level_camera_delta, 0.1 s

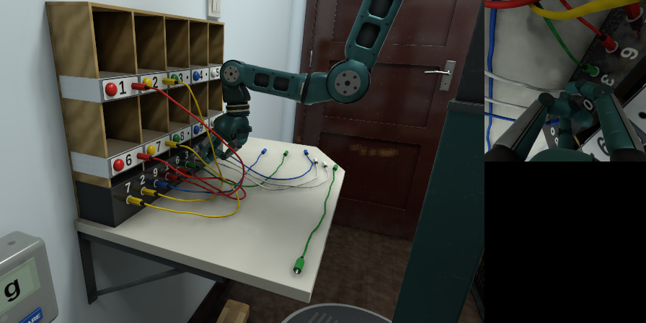R -77 310 825, -51 85 13, -77 -52 36, 15, tips 0 30 106, 7 4 147, -8 5 147. Base. Camera 353, 1 35 94, 100 -4 0

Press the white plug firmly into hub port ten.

R501500499500500500506t500500500i481489485m519488485 B500500500
